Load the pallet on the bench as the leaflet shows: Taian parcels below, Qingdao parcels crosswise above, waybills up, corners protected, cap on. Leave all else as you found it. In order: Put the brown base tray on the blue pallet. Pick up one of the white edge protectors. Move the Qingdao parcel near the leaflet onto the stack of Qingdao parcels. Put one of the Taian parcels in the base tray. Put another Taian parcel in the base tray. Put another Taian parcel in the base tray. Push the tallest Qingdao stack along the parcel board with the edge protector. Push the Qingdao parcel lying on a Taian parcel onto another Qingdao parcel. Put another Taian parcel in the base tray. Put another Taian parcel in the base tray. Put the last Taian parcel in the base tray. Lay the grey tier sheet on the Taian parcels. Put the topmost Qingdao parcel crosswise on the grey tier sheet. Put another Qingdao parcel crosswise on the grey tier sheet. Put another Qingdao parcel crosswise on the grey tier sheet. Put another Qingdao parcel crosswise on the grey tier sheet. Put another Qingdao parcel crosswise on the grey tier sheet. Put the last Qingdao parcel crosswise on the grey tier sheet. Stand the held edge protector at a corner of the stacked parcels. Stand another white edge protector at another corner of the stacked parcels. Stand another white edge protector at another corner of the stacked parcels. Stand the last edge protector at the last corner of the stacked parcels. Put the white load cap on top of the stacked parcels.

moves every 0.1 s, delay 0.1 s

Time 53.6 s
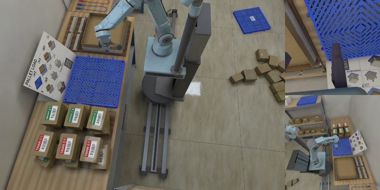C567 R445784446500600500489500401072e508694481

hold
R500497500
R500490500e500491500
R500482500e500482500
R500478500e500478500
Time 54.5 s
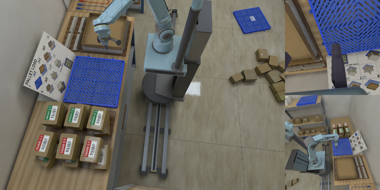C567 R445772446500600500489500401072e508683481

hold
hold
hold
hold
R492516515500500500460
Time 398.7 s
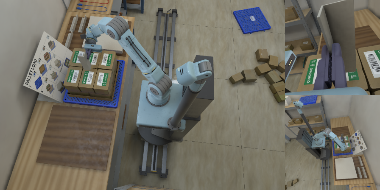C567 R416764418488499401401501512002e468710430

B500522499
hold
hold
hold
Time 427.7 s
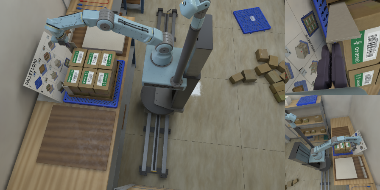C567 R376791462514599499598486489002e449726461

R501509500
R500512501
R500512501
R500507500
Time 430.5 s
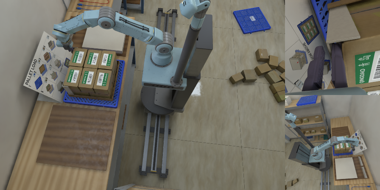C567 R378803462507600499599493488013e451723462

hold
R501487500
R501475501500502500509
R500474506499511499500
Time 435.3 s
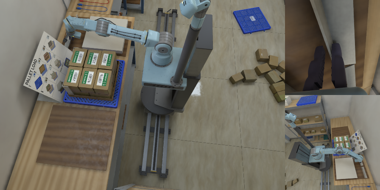C567 R355840518471596503405471511006e438764480

hold
hold
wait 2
R502481499
R504460499
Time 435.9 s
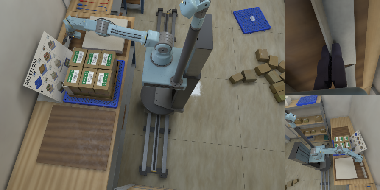C567 R356840518471596503405471512002e438761479

R504443499
R502437500
R500431500
R500431499
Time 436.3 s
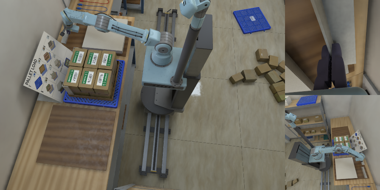C567 R357818518471596503405471512002e441749478

R501432498499500500500
R505435494496499500500
R516443481488498500500
R528455467480497499500
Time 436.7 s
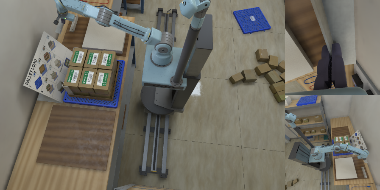C567 R358789516471596501405471512002e445737479

R536472458474496499500
R538489454472496499500e525461494
R540498451470496499500e525466496
R542500449469495499500e524471501
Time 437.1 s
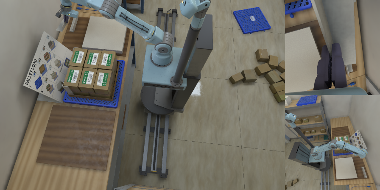C567 R374775497473588462404478517002e458714476

R544500449468495499500
R544500449468495498500
R543499449468494498500
R544498449468494499500
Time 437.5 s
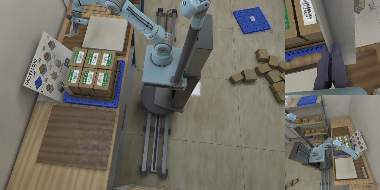C567 R393775475478561424402488518002e467704478

R544498452468495499500
R544498452468495499500
R541498456470495499500
R537498460473496499500
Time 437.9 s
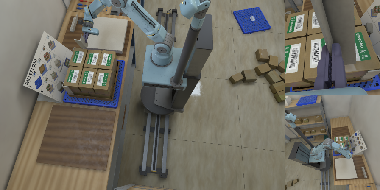C567 R409773456484525405401495516002e470703482

R524499475483497499500
R510501490493498499500
hold
hold
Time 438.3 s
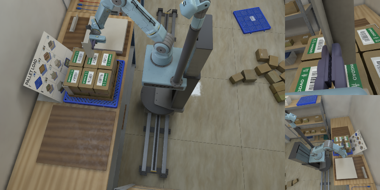C567 R420772445488499401401501512002e470704486

hold
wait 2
R500501500
hold
hold
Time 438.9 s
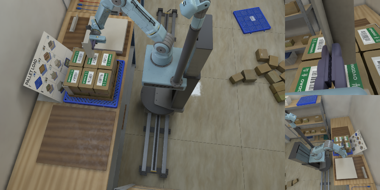C567 R420773445488499401401501512002e469705486

hold
R500510499
R500519499
R500518500
R500511501
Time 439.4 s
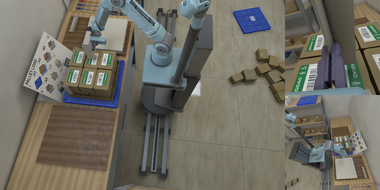C567 R420777445488499401401501512002e467707487

R500506500
R500503500500500500511
hold
hold
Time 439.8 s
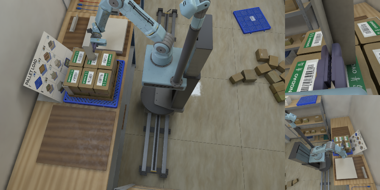C567 R420780445488499401401501512007e465709487

hold
R499500500501500500500
R497498499507500499500
R495495499514500498500
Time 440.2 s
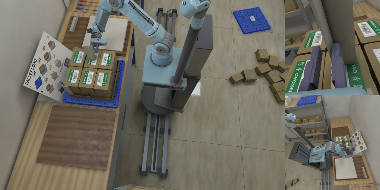C567 R420780445488501401401501512017e466708486

R496493498521500498500
R498492498525500497500
R500491498526500497500
R500491499526500497500
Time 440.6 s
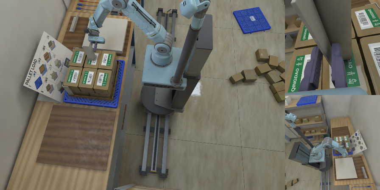C567 R418778444489528405401501512017e472700476

R499491500527500497500
R500491500527500497500
R500490500526500497500
R500490500526501497500
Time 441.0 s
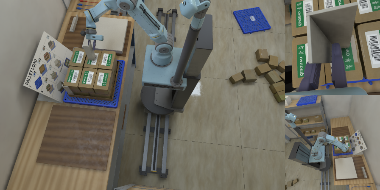C567 R418774444491564423401500511017e483690463

R500490501526501496500
R500489501526500496500
R499489502527500497500
R500489501526500497500
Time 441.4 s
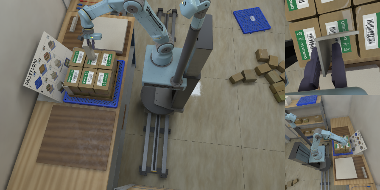C567 R418769445495589454401501512017e491686454

R501488501526500496500e507500475
R501488502525500497500
R503492500518500498500
R505496501509501499500
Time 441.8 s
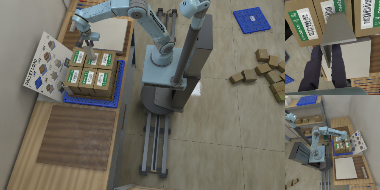C567 R418764445499600491401500512017e495685444

R504499501
R503500500501500499483
R501500499
hold
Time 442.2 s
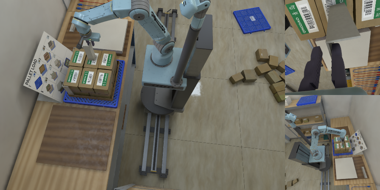C567 R420763446501600499401501512014e497685442

hold
hold
hold
hold
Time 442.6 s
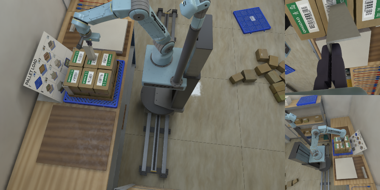C567 R420763446501600499401501512002e497685442

hold
R501484498
R504469493500500501500
R514473476501500502500
R525487457501500503500
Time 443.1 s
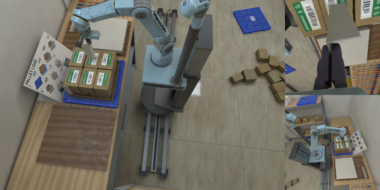C567 R421754443500600500401500512002e499684443

R530496447501499503500
R531498447500500503500
R530500447500500503500
R530500446500500503500
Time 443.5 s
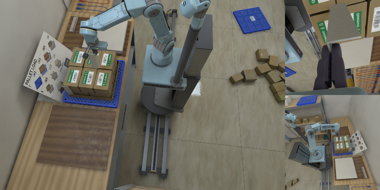C567 R434752421495600501401495512002e511680442

R530500447500500503500
R531501447500500503500
R531504447500500503500
R528511451500500503500
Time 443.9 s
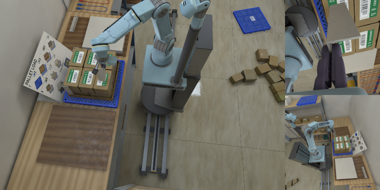C567 R448753397490599501401490512002e518679439

R518529467
R509548483
R502556495
R501556500
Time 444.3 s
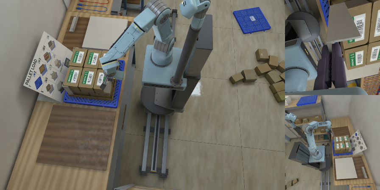C567 R455768385488599502401488512002e518681431

R500550501
R500541501
R500524501
hold
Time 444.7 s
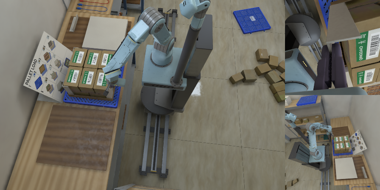C567 R455788385488599502401488512002e512685422

hold
R500500500
hold
R498502503
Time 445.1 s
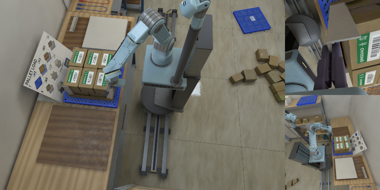C567 R455789385488599501401488512002e512686421

R495504507500500501500
R493505508
R494504506
R497503504
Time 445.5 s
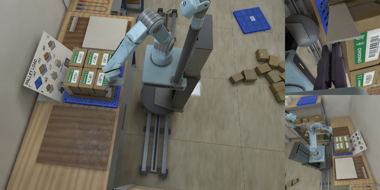C567 R453790388487599501402487512002e511686422

R499502502
R499505501
R499510500
R500512500
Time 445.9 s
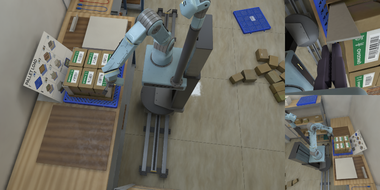C567 R452793389487599501402487512002e509687421

R500511500
R500507500
hold
hold
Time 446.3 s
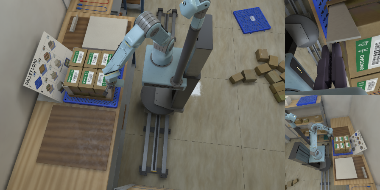C567 R452796389487599501402487512002e508688419

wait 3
R500499499
hold
R500499500
hold
hold
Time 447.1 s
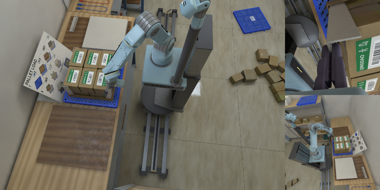C567 R452796388487599501402487512002e508688419

R499507500
R498513500500499499500
R497513499500499498500
R496510500500500497500
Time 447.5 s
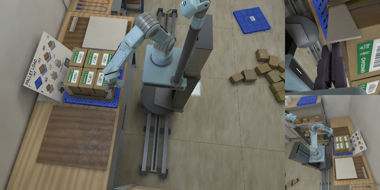C567 R452799388489599501401488511002e505690417

R496507500499500497500
R497506500499500497500
R498504501
R499502500500500499510
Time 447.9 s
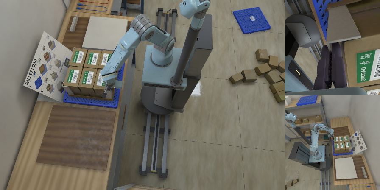C567 R450802388493600500401493512002e502691417

R499500500500500499507
hold
hold
hold
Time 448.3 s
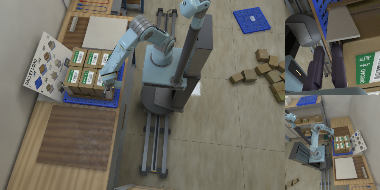C567 R450803388494600500401494512013e501692417

hold
R499486500
R496474504500500500509
R484476520500500501500
R471484538501500503500
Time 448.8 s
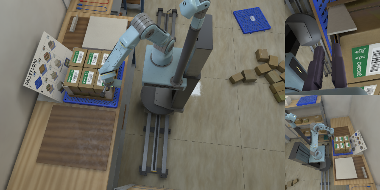C567 R449796390494600500401494511017e503689422

R463492550501500503500
R462497554500500503500
R460500556500500504500
R460501556501500504500
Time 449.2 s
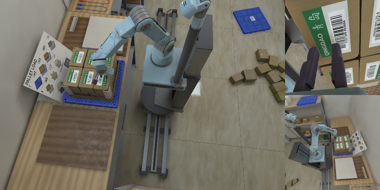C567 R433793411489599501401489512022e496688431

R461500555501500503500
R461500555501500503500
R461500556500500504500
R461500555500500504500
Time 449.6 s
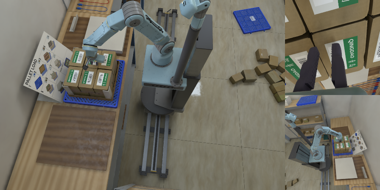C567 R417793433485599502402485511022e488690438

R460500555501500504500
R461500554501500504500
R461500555500500504500
R460500556500500503500
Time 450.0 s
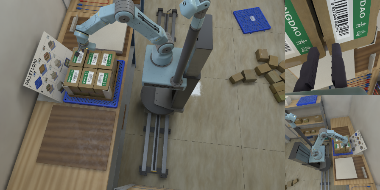C567 R398793460479598502403479511022e474697452

R460500556501500503500
R461500554501500504500
R461500555501500504500
R461500555500501504500
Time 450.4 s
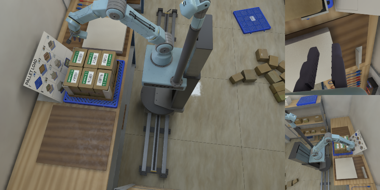C567 R382793481475597503404475511022e465705462

R461500555500500504500
R462500553501500504500
R467503546501500504500
R472507538500500503500
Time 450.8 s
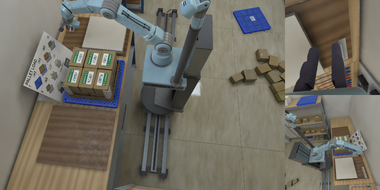C567 R364793508469595503406469511022e452724480

R475511534500500503500
R476528531
R481546526501500502500
R488557516
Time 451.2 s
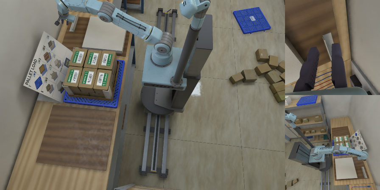C567 R354799521466594503406466511022e446740488

R495559505
R499554499
R499545499
R500525500
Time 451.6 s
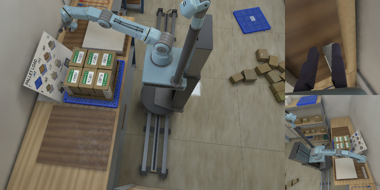C567 R351824525465594504407465511022e442758492

hold
R500499499
hold
hold
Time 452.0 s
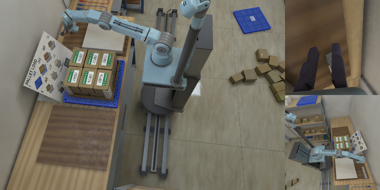C567 R351830525465594504407465511022e442761493

B501492500
B501477500
B500461500
B500451500
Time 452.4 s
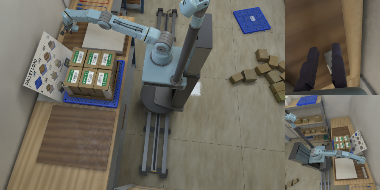C567 R351831531465594504407465511022e443762501

B500449500
B500455500
B500466500
B500481500
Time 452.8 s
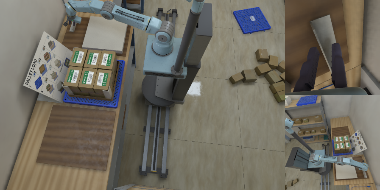C567 R354830550465594504407465511022e445761518

hold
hold
hold
hold
